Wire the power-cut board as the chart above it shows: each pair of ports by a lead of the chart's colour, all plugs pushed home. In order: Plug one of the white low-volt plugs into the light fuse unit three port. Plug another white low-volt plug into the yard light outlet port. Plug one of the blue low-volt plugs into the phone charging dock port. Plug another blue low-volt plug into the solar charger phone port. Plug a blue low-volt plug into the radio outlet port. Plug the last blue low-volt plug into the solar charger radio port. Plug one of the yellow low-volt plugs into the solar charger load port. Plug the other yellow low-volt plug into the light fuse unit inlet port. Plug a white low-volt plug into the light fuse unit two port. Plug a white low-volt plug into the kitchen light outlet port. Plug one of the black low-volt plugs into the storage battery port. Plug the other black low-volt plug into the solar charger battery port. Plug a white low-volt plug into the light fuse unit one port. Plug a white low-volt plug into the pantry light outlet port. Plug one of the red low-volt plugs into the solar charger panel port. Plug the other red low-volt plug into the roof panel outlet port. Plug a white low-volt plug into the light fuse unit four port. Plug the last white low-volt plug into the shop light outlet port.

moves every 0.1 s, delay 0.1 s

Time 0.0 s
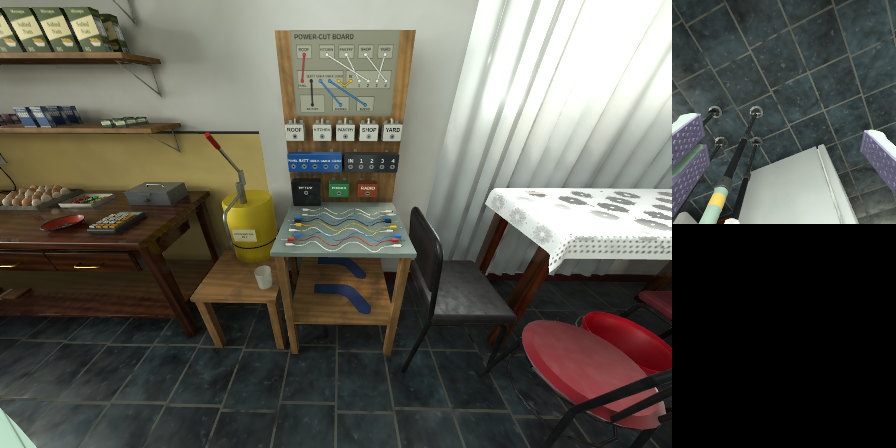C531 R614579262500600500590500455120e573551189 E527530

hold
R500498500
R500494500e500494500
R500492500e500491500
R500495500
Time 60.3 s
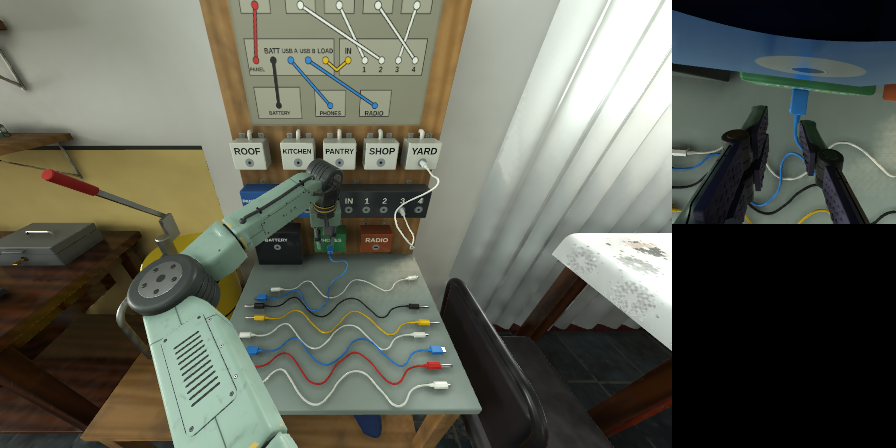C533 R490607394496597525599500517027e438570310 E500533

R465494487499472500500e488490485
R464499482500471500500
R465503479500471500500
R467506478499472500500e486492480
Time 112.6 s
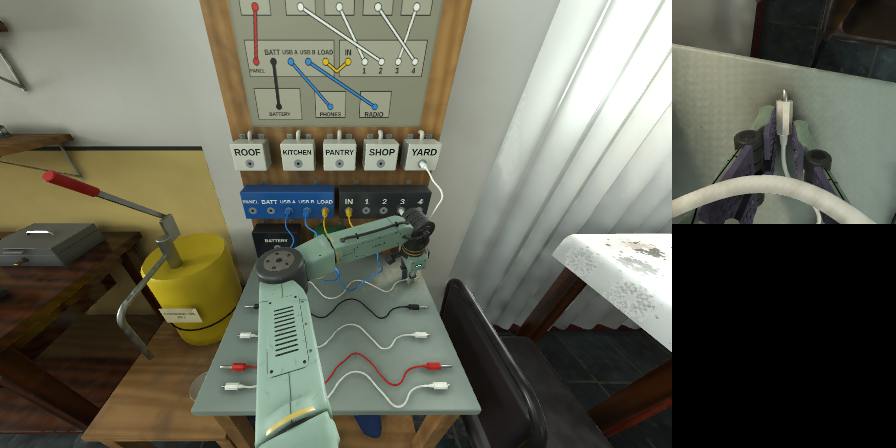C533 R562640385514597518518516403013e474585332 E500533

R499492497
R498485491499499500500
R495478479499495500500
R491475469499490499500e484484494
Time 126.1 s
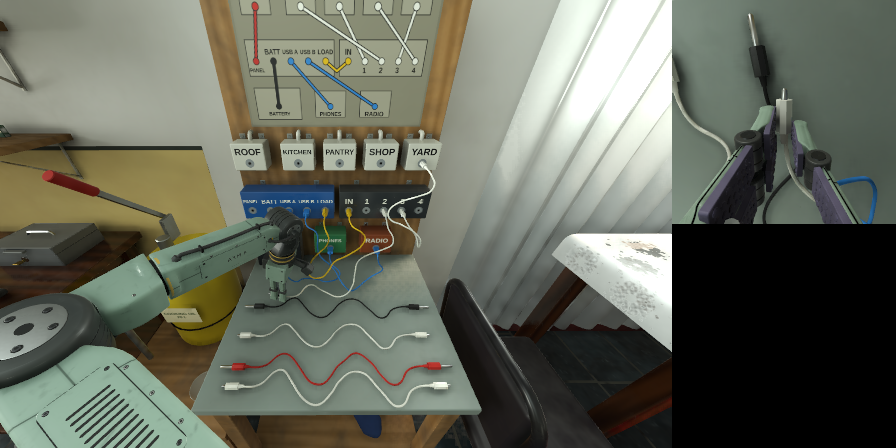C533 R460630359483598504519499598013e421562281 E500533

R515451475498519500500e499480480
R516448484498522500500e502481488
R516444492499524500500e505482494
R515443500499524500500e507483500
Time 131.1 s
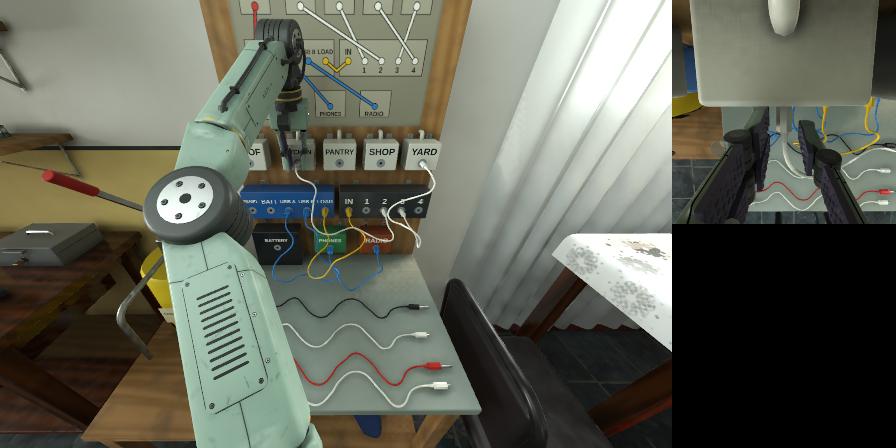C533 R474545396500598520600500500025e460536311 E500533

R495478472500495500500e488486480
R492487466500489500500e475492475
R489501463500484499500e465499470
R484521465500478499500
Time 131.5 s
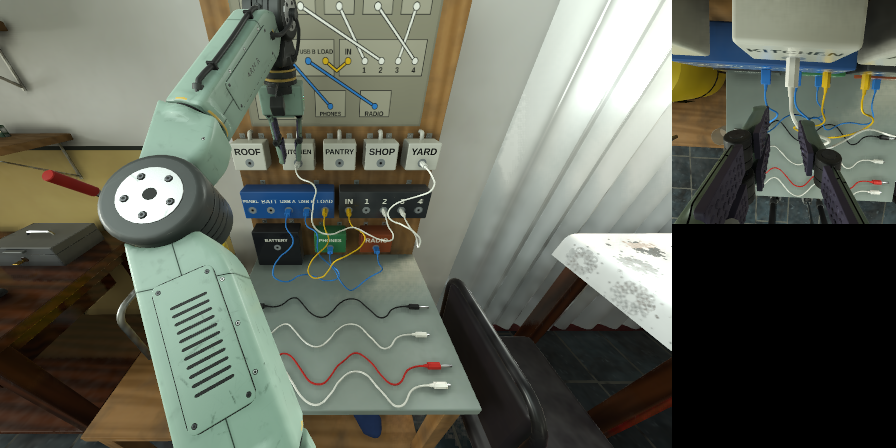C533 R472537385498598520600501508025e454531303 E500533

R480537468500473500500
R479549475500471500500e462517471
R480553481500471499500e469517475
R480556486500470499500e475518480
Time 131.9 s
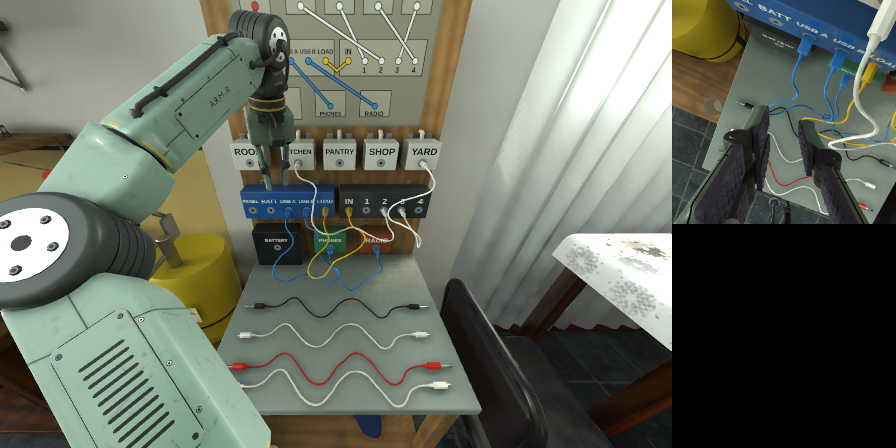C533 R465551372490598520590500543025e437536289 E500533

R481557489500470500500e481518485
R482556490500471500500e484516488
R483555491500471500500e486516490
R483556490500471500500e488516492
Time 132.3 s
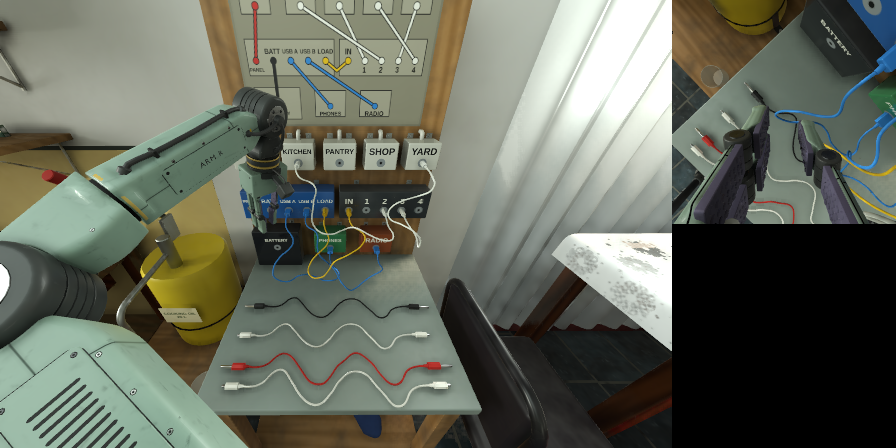C533 R456575367482597514562500578025e428544281 E500533

R484557490500471500500e489518494
R486556488500471501500e490517495
R487555487500472501500e491517496
R490554489500479500500e492519498
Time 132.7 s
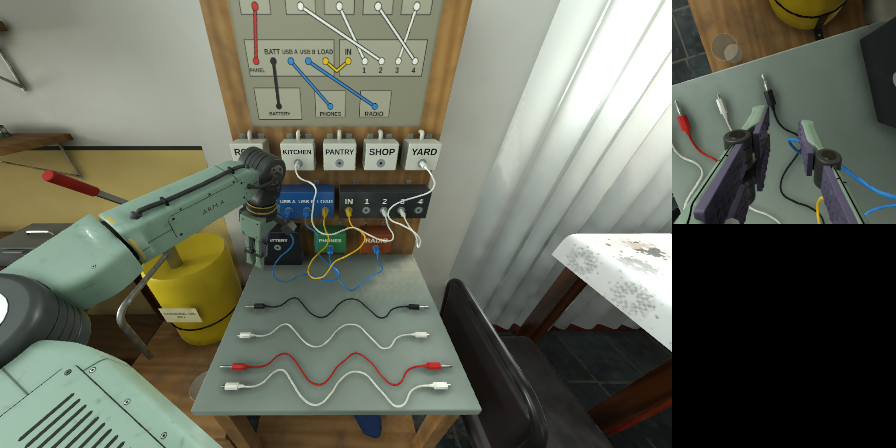C533 R450600362477597505523500597025e423551279 E500533

R493553492500486500500e492521499
R497540496500493500500e495517501
R499526499
R500513500
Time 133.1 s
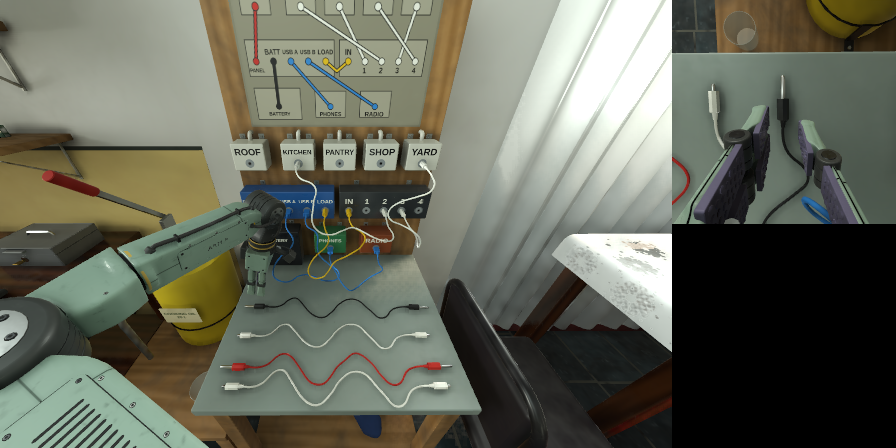C533 R446622358476597500500500600025e420559278 E500533

hold
hold
hold
hold
R499507499
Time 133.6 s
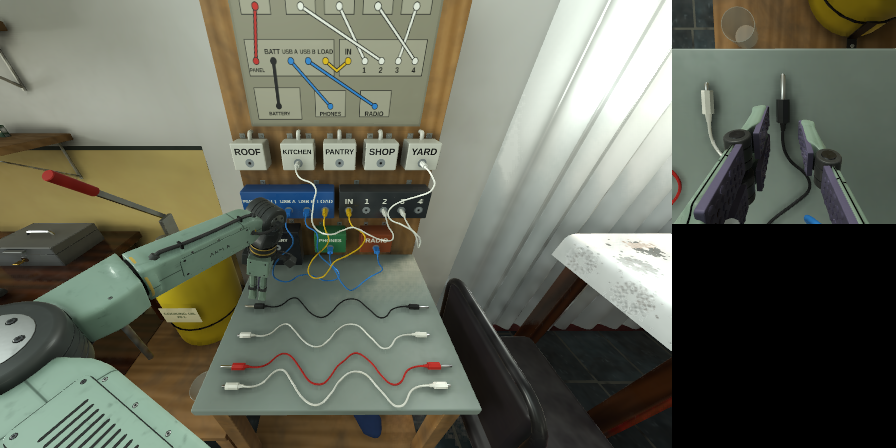C533 R446625359476597500500500600025e420561278 E500533

R499514499
R499521499
R500525500
R500523500e499510503
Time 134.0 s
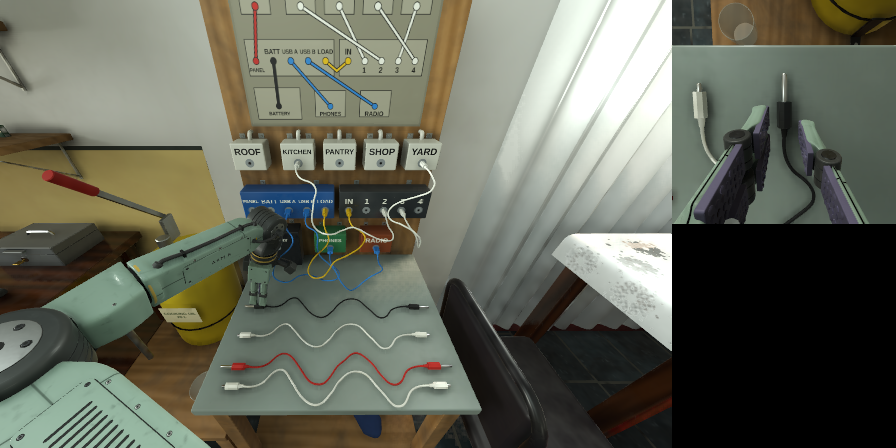C533 R446632358476597500500500600025e419564279 E500533

R500518500e499506501
R500513500e499504500
R500509500
R500505500
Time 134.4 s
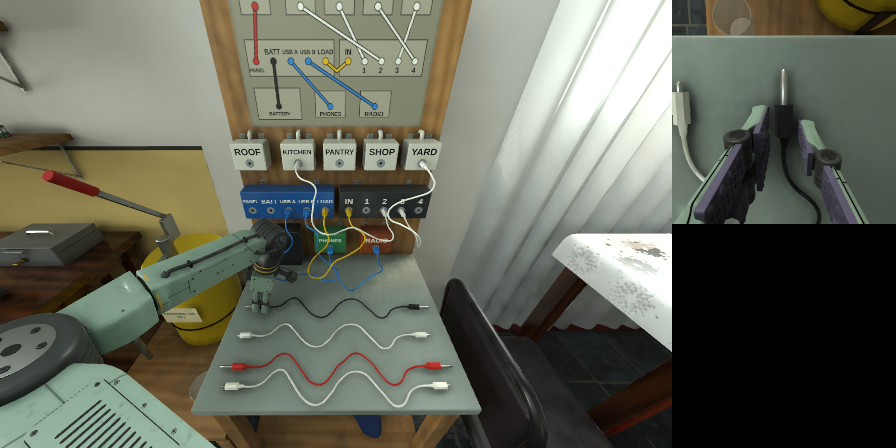C533 R446639358476597500500500600025e418567279 E500533

R500502500500500500475
hold
hold
hold
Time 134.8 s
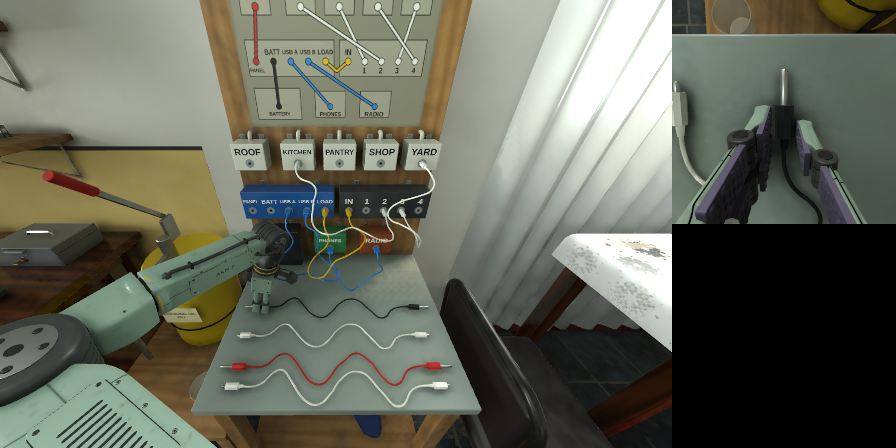C533 R446640358476597500500500600017e418568280 E500533

R500500500
hold
hold
hold
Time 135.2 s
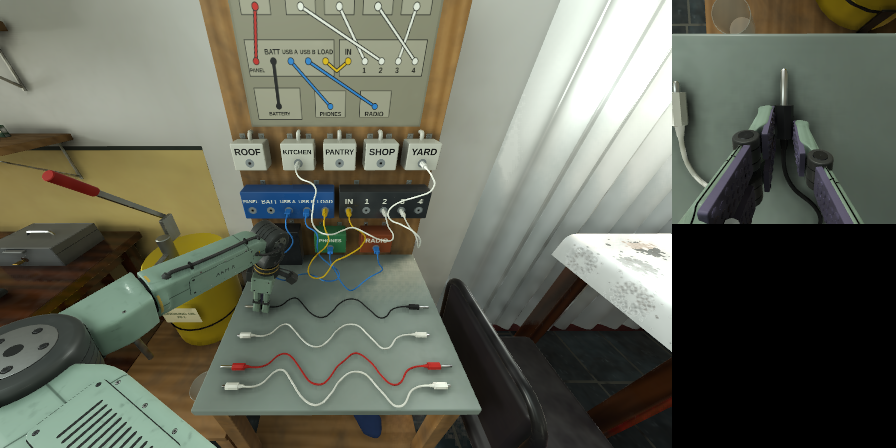C533 R446640358476597500500500600015e418568279 E500533

R500499500
R500492500
R500483500501501500500
R499476502502508500500
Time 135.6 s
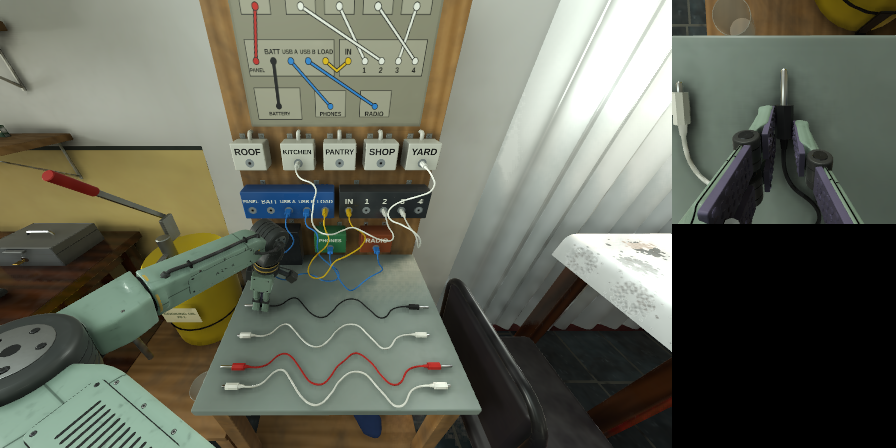C533 R446637358476597500500500600015e418567279 E500533

R497474504503516500500
R497477507504523500500e496492484
R497482510505528499500e495497483
R499486513505529498500e494503484
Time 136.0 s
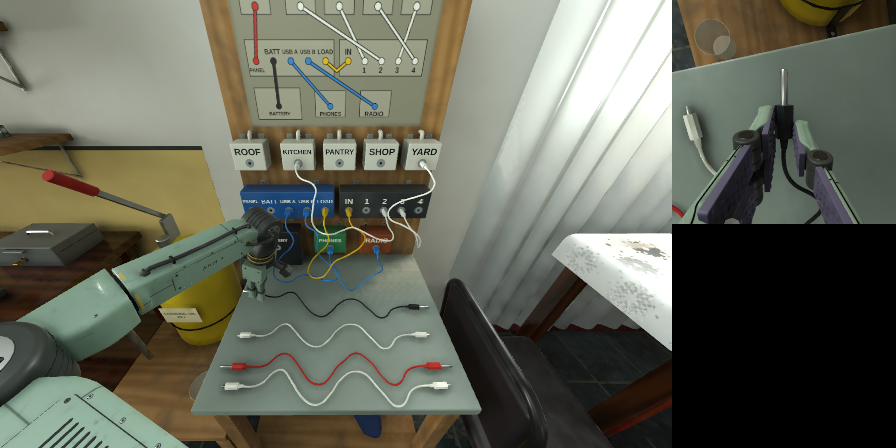C533 R445627360478597511526495596015e417564274 E500533

R501487515505529497500e494508487
R503490516505529497500e495511491
R503491517505529497500e496512494
R503494518504528496500e497515499
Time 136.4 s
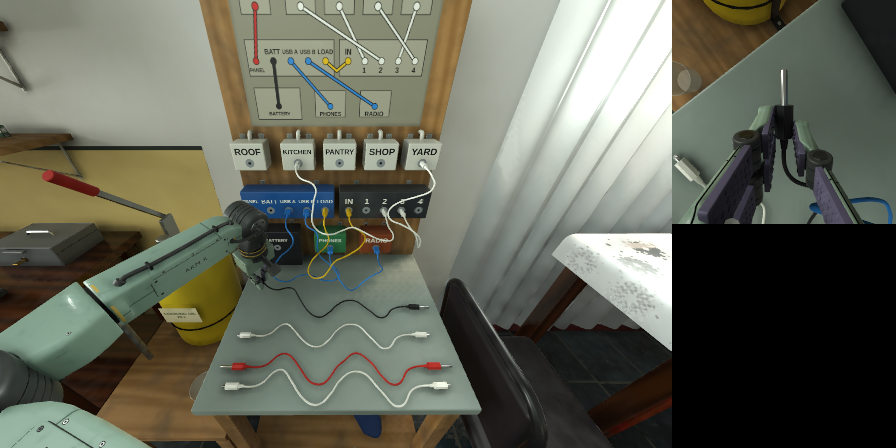C533 R446622367490596525565487575015e415566269 E500533

R502496519504529495500e498518503
R502497520504530495500e499519506
R502497520503529495500
R503495520502529495500
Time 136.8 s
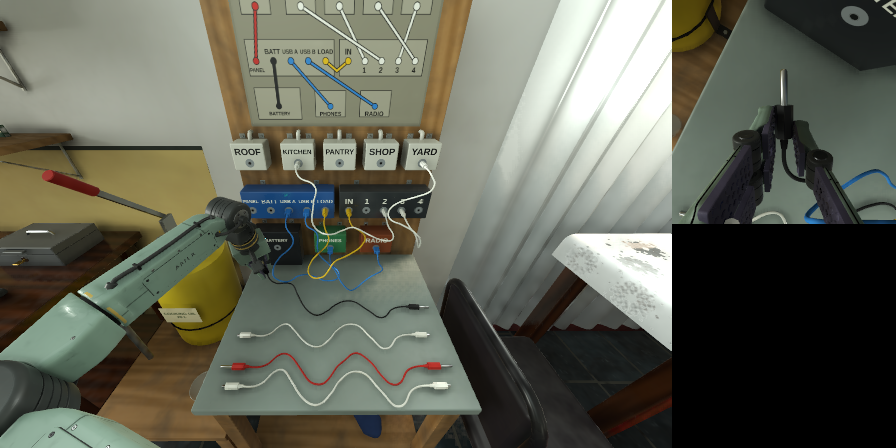C533 R447620375510595531589478540015e414573270 E500533

R503495519502527495500
R503498520502523496500
R502503519501516498500
R501505516500509499500e508500518
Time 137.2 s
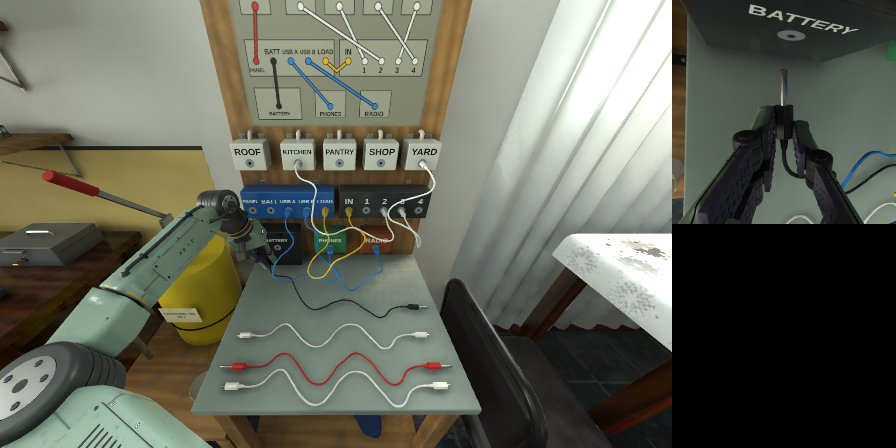C533 R448619384527593526595471505015e417580279 E500533

R501504511e505499511
R500502505
hold
hold
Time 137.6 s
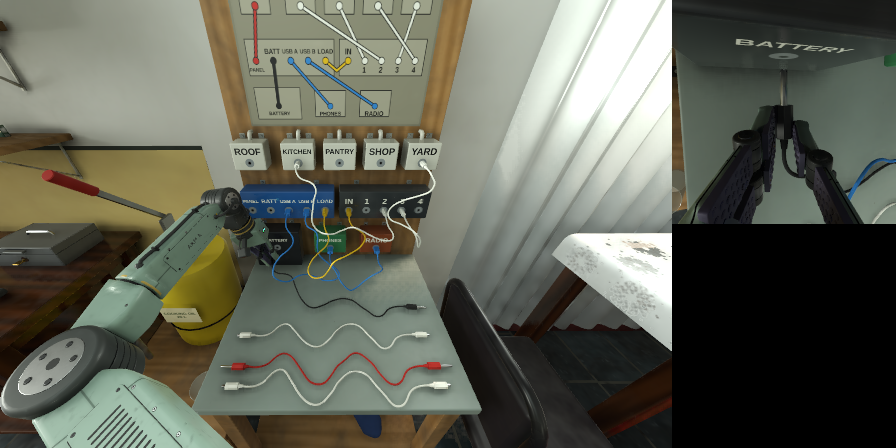C533 R448620388529593524595470500015e419581285 E500533

hold
R500499502
R499500504
R499500506
R500500506
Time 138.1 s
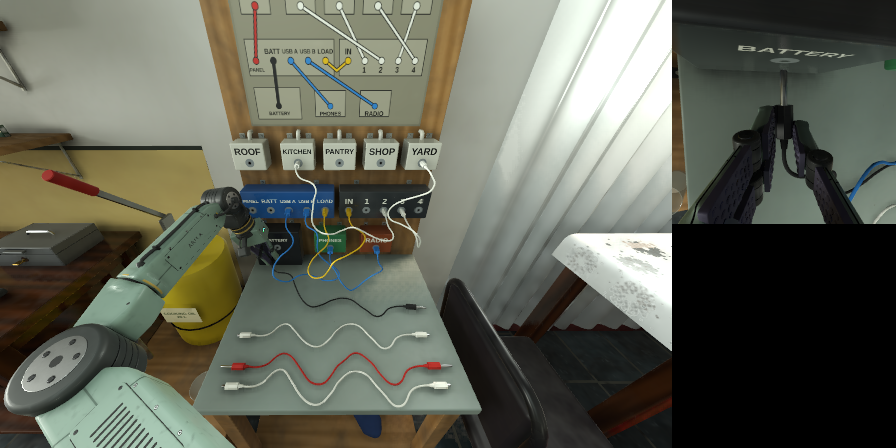C533 R448620389529593524595470501015e420581285 E500533

R501500505
R500500505
R499500505
R499500505
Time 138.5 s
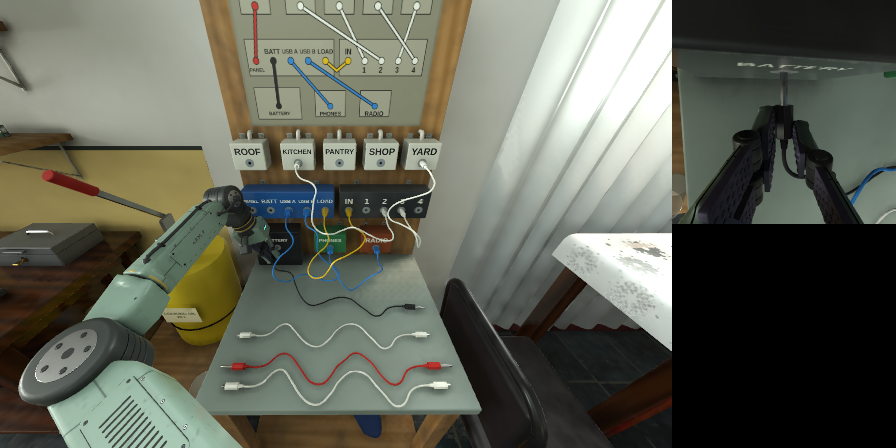C533 R448620391529593524595470500015e421581288 E500533

R499500505500500500500
R499499505
R500500505
R500500506
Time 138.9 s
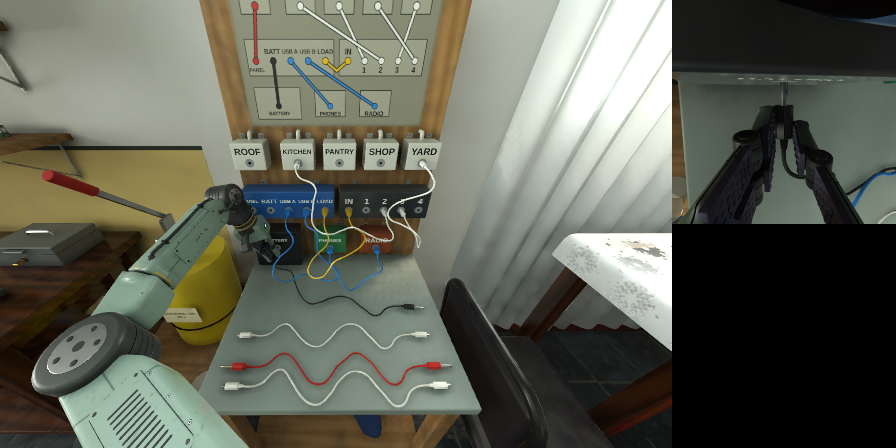C533 R448620393529593523595470500015e422581290 E500533

R499500507
R499501507501499501500
R499501506502499501500
R499501507
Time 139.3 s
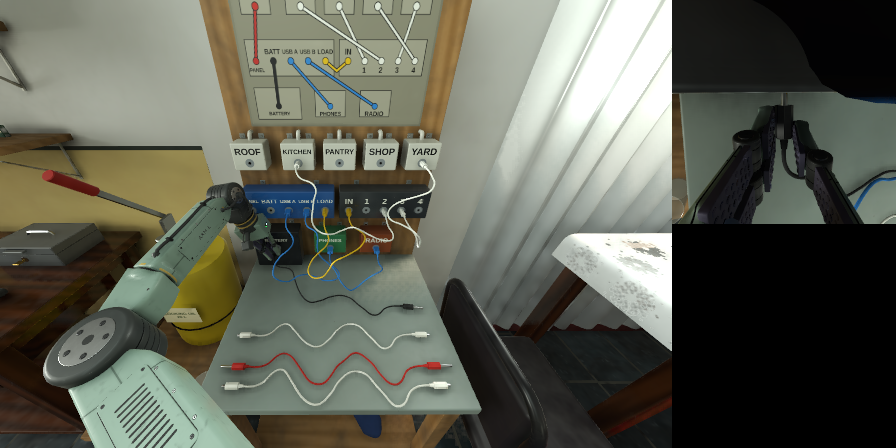C533 R448620395529593524596471500015e423580292 E500533

R499501508
R499501510
R499501509
R499501508
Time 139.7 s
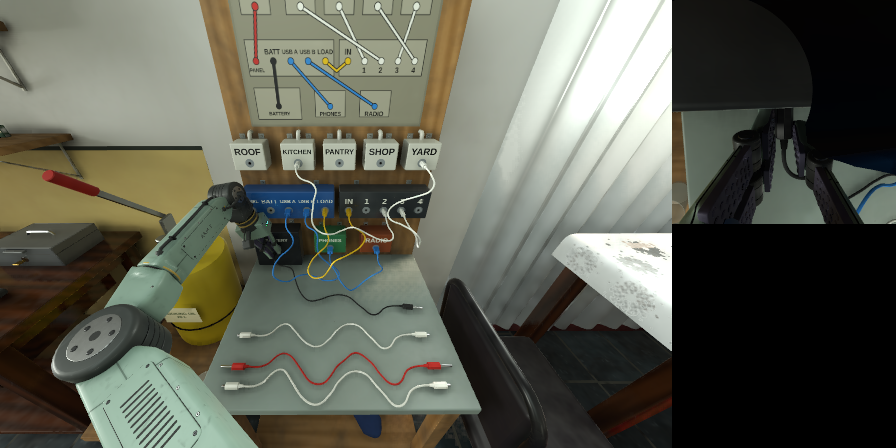C533 R448620397529593524596470499015e424581293 E500533

R499501508
hold
hold
R499501503e499498499
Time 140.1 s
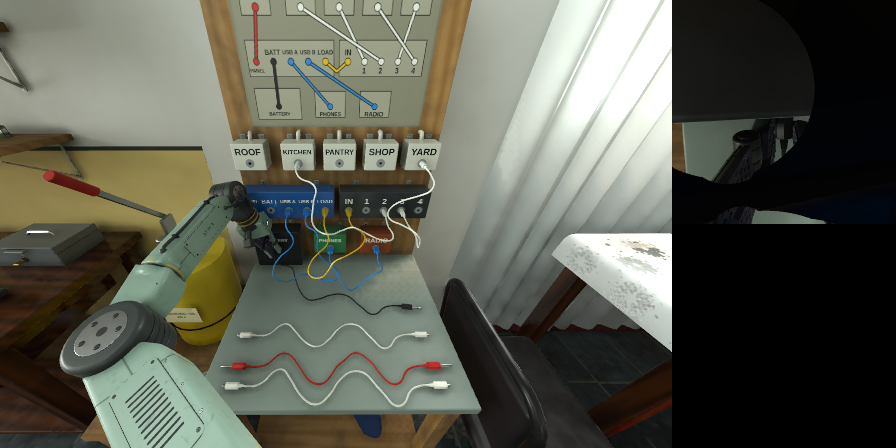C533 R448621398529593524596470500014e425581295 E500533

R499501500501499500510e497496494
Re498498497
hold
R500501500
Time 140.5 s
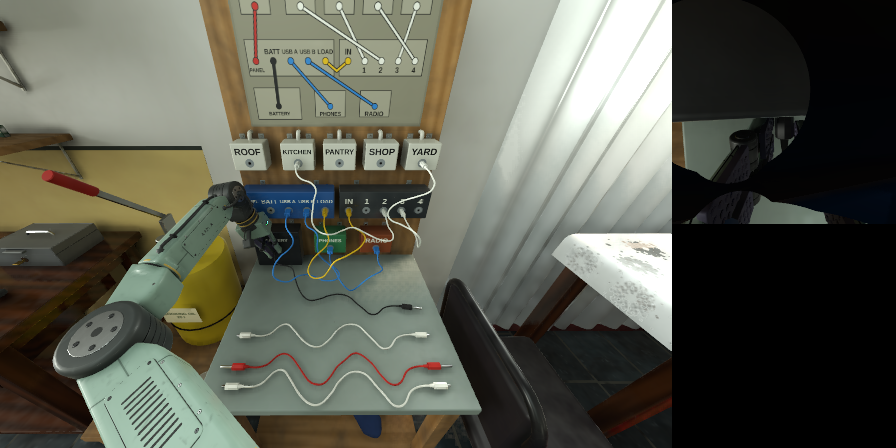C533 R448621398529593524595470500021e424580294 E500533

R500499499
R500493496
R499484490
R498473480501502501500
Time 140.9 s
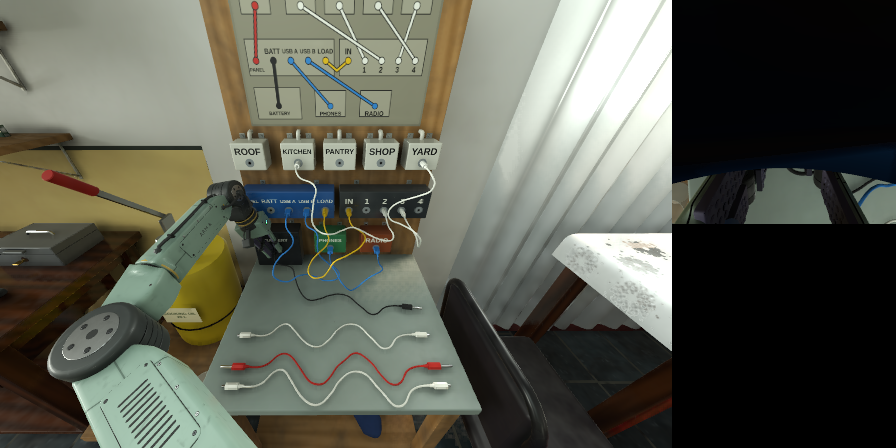C533 R448618396529593525596470500025e424579293 E500533

R498466471500504501500
R499461461500510503500e489479475
R501462455500517505500e490478474
R509465451500522506500e491483473
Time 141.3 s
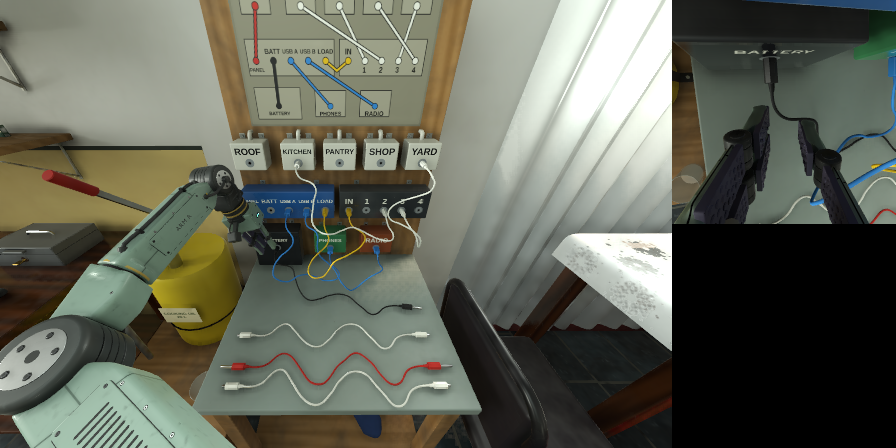C533 R447604383527593523596474490025e420573284 E500533

R519473452501524506500e493488478
R533482457501525506500e495493483
R546489462502526506500e498494491
R555498469502526506500e501497501
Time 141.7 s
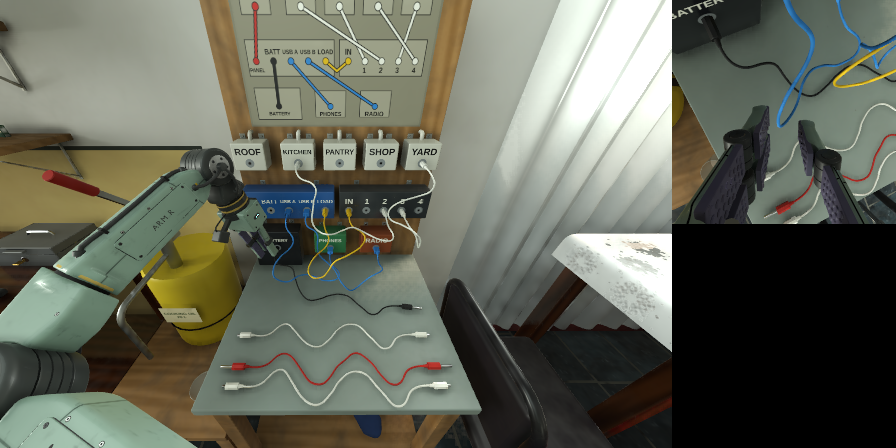C533 R458593364525595517589484457025e416568274 E500533

R558504474503525506500e503500509
R559509478503525505500e505501515
R561512479504526505500e507502520
R558515480505525504500e508504521
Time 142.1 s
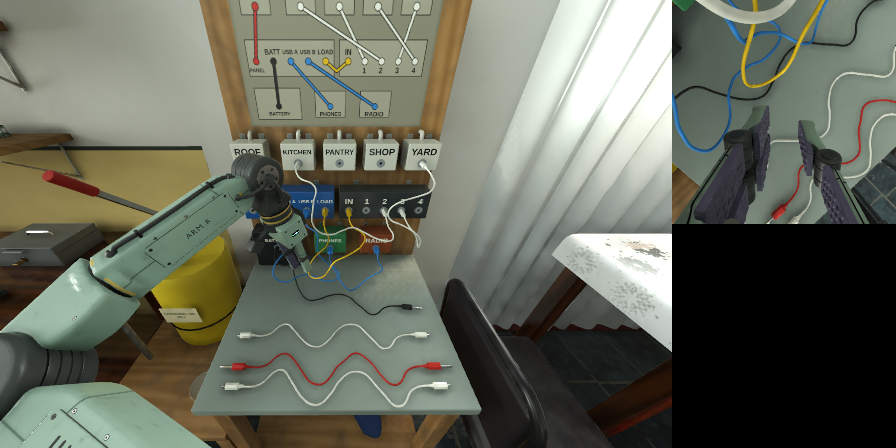C533 R482596353521597513568495427025e417567276 E500533

R558517480505525503500e509505523
R559520484506525503500e513505529
R560521491506525502500e518507536
R559522499506525501500e524508541
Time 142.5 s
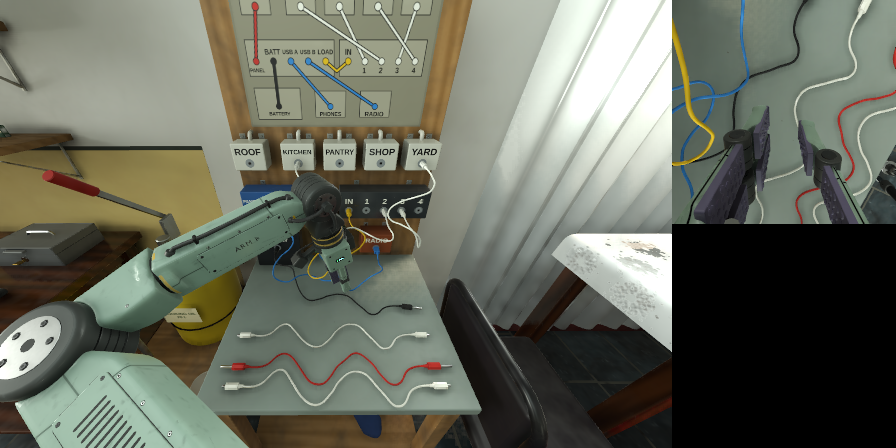C533 R507603345520597514537506407025e422568286 E500533

R558523507507525501500e527509542
R558523513507524500500e533509543
R556523516507523500500e534511540
R552524518505518500500e533513536
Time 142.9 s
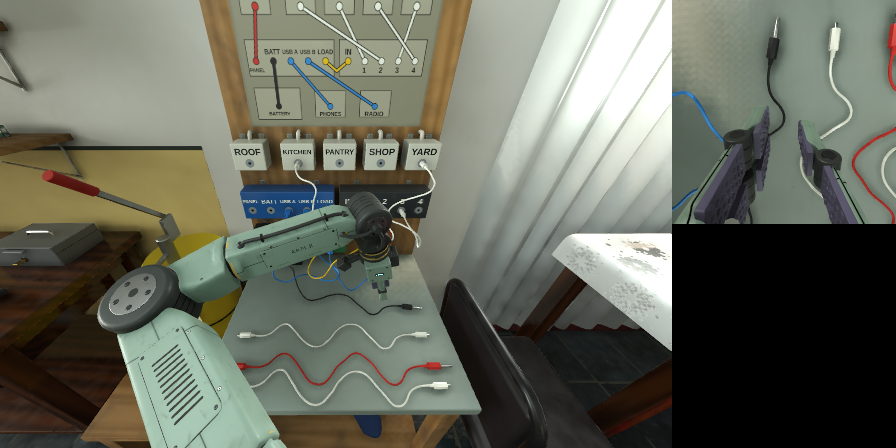C533 R532613349524596515501515401025e433571304 E500533

R546526517504511499500e534512531
R531523512502505499500
R516518507
R505510504
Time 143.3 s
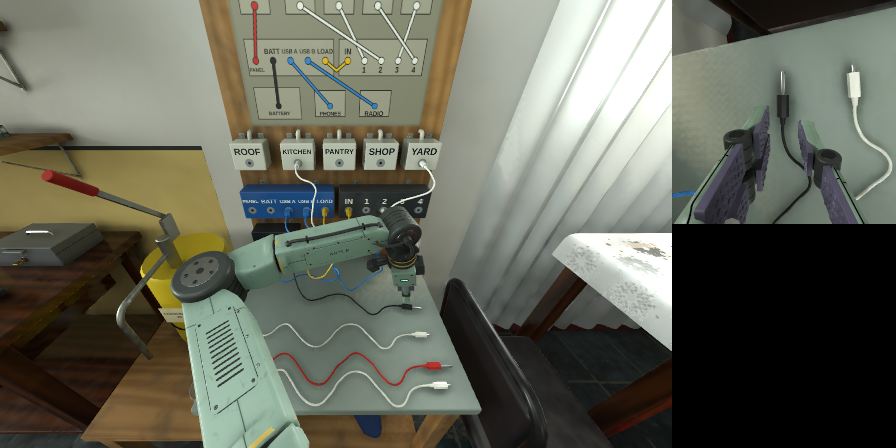C533 R549623354526595515486519403025e447576318 E500533

R501504501
hold
hold
R501507501
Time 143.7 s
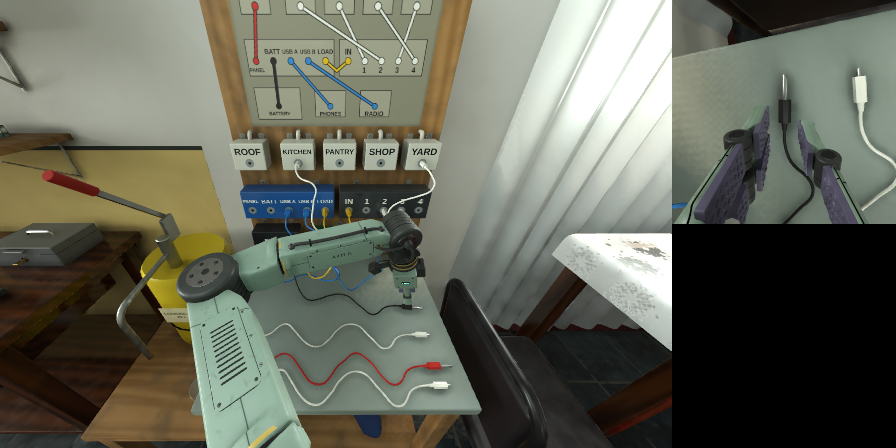C533 R550625355526595515486520403025e448578319 E500533

R501514502
R501522503
R501525504e501510501
R501523504
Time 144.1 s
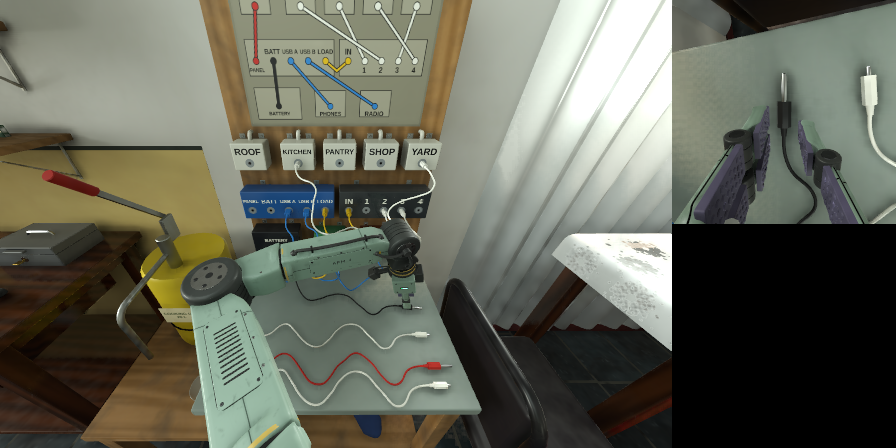C533 R550632356527595515487519403025e448581319 E500533

R500517504
R500512503
R500508502
R500505501
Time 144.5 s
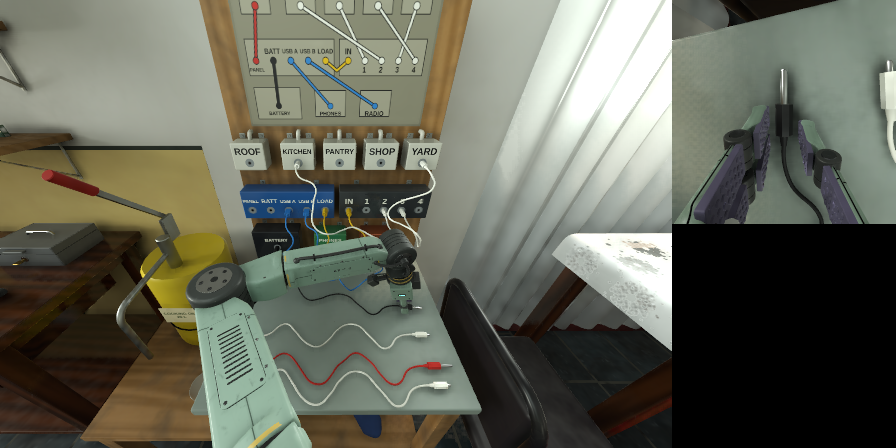C533 R550639357527595515486520403025e448584319 E500533

R500502500501500500475
hold
R500501501500500500500
hold
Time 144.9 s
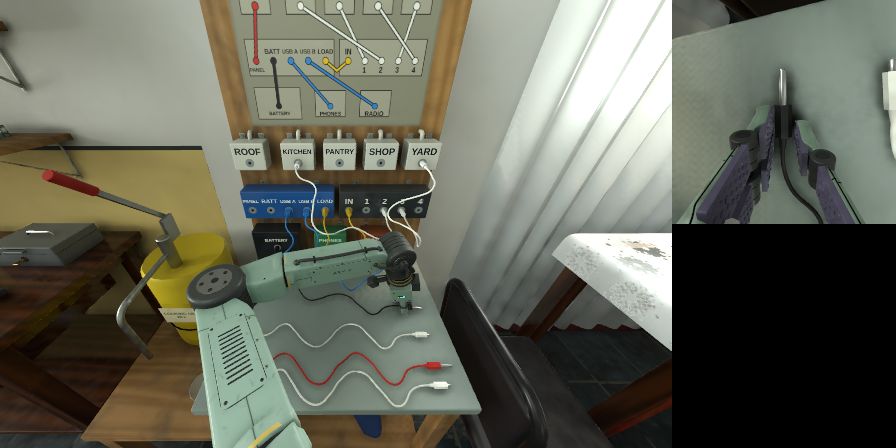C533 R550639357527595516486520403016e448585319 E500533

hold
hold
hold
hold
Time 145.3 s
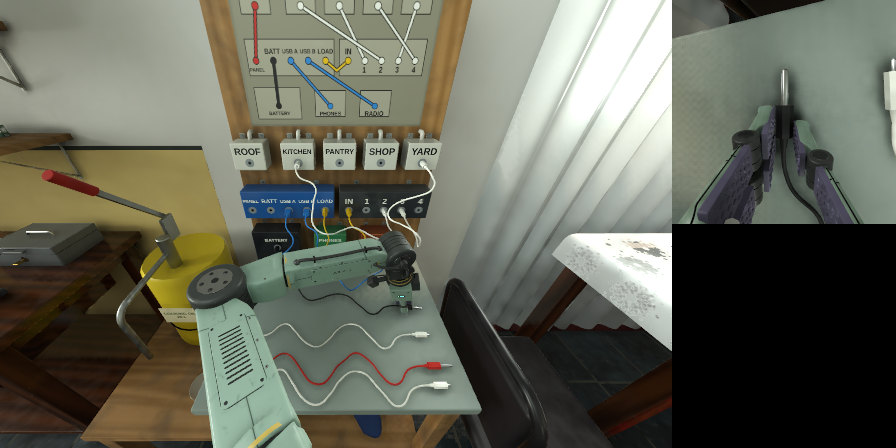C533 R550639358527595516486520403015e448585319 E500533

R500498499
R499492498
R496483496
R487472492
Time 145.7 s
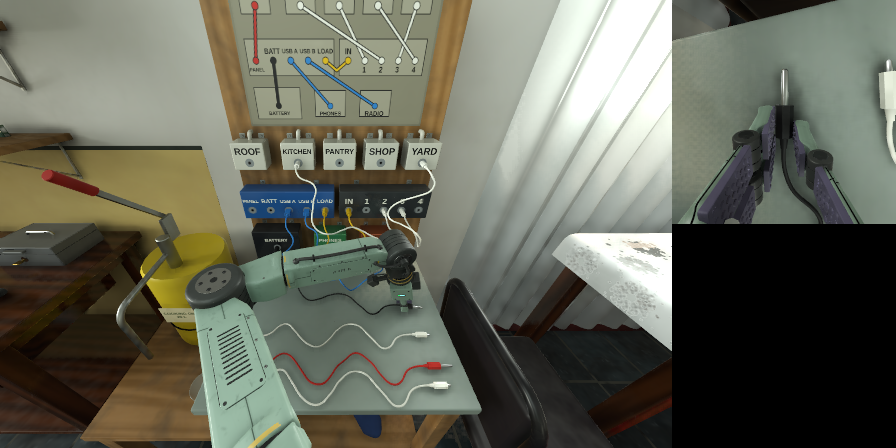C533 R550637357527595516486520403015e448584319 E500533

R478465487500499500500e482481485
R467464484499494500500e472480476
R458467482498488500500e468482469
R452471483497481500500e469483465
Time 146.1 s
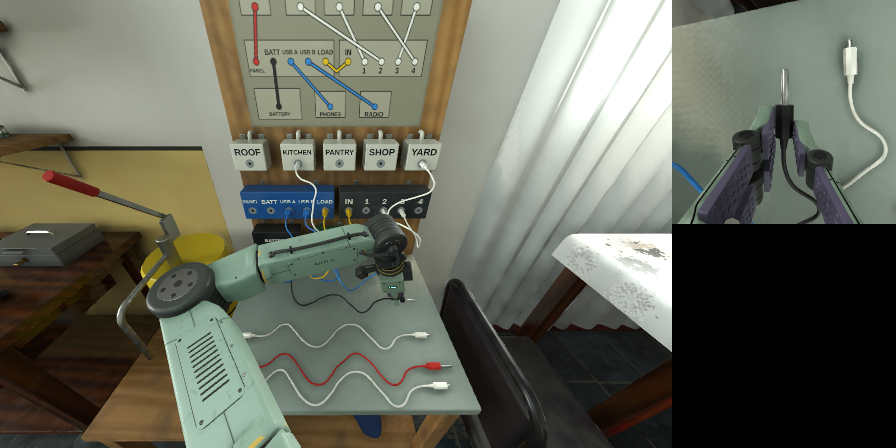C533 R539623351526595518493520402015e440578312 E500533

R450472484496475500500e470482462
R450471487496473500500e473482461
R450469492496472499500e478482462
R453467501496472499500e484482468
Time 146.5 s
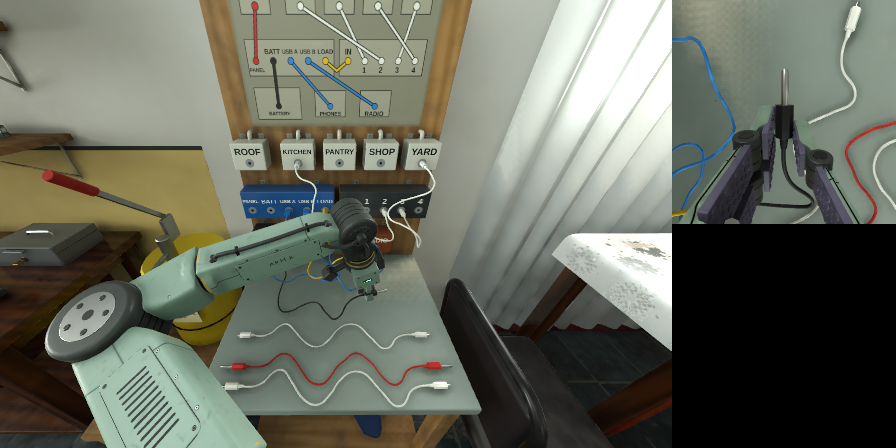C533 R517610345519596522528516405015e427570296 E500533

R454465509496472499500e490479473
R452466514496472499500e492480475
R450470515497472498500e493483476
R448473515498472498500e494485476
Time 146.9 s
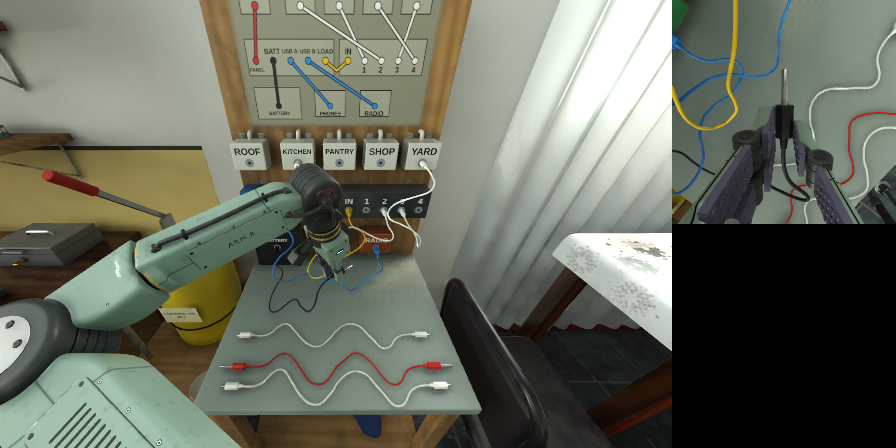C533 R497595349512596523565510424015e421563283 E500533

R448475515498472498500e496486479
R447477517498472498500e498486483
R448479519498472498500e500486488
R448481523499472498500e502488494
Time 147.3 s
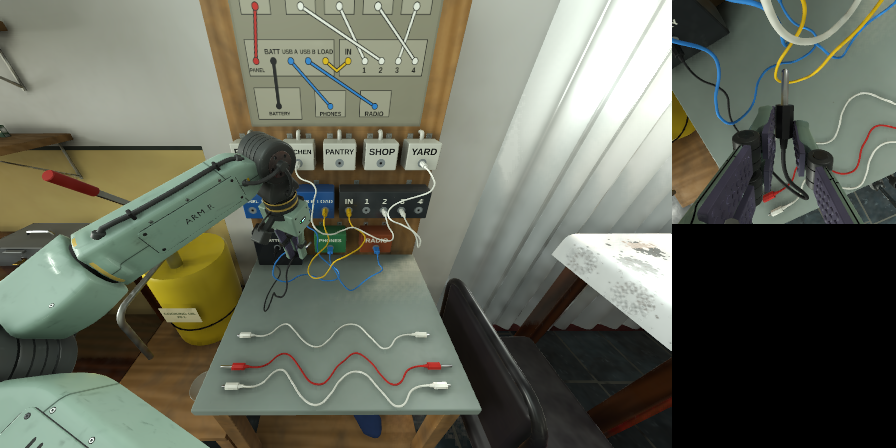C533 R474585356506597524590505457015e419557274 E500533

R451484528500473498500e505488501
R458489537500476498500e509489513
R465494543500480498500e512492524
R477501543501488500500e513497528
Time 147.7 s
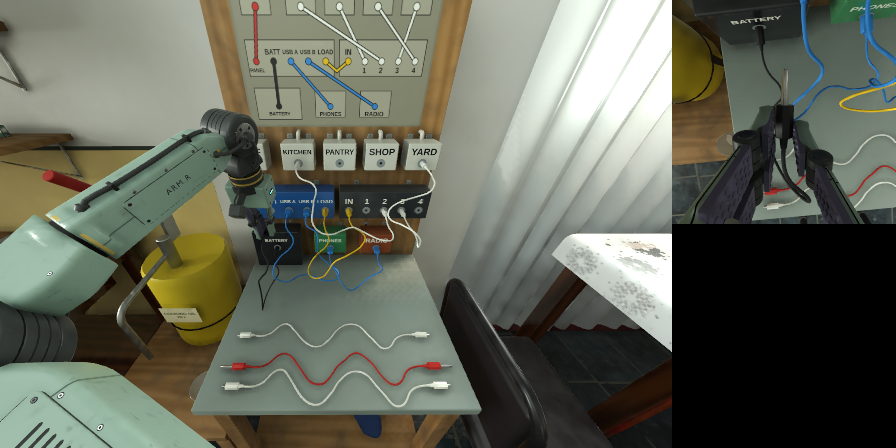C533 R455579369502597523600500493015e421552275 E500533

R488506538e512501527
R495508531501499501500e510505522
R499509525e509504518
R500508517
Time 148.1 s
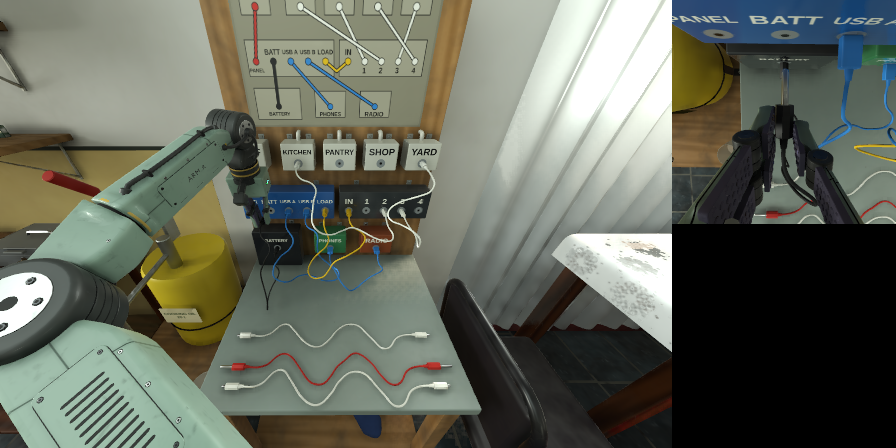C533 R449581384500597524600500501015e427552287 E500533

R501505510
R501502504
hold
R500500501
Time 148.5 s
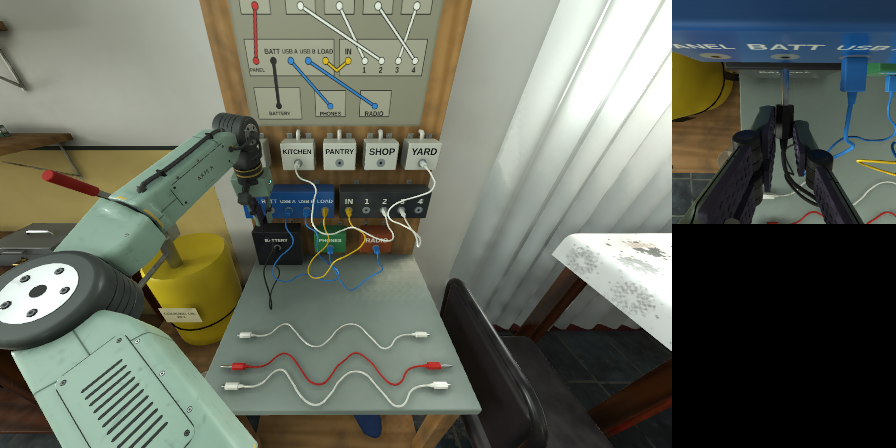C533 R449583388500597524600500501015e428553290 E500533

hold
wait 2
R501501502
R501501504
R500501506
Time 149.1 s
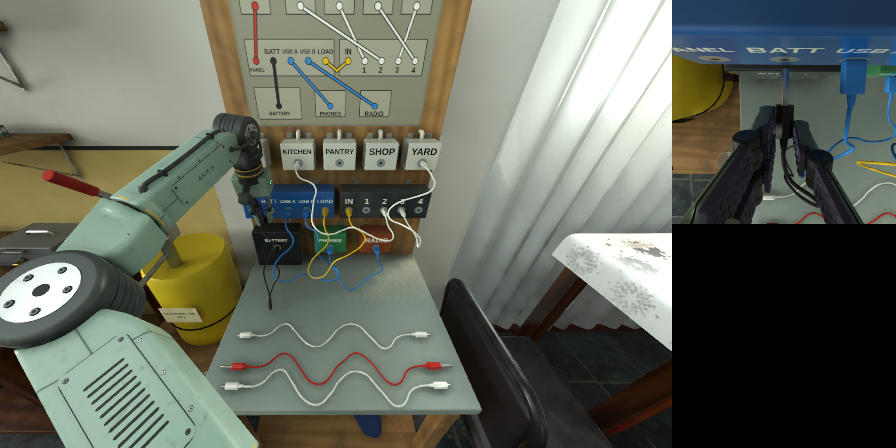C533 R449583389500597524600500501015e429553291 E500533

R500500505
R500500505
R500500505
R500500505
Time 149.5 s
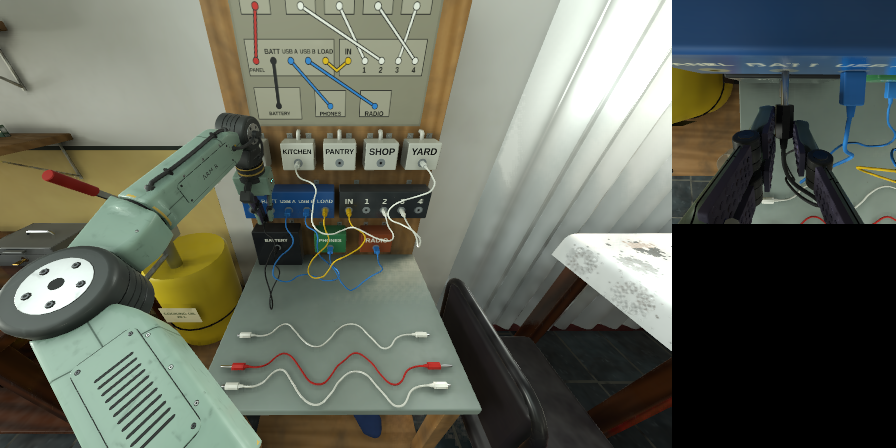C533 R449583391500597524600500501015e430553293 E500533

R500500506
R500500505
R500500505
R501501506
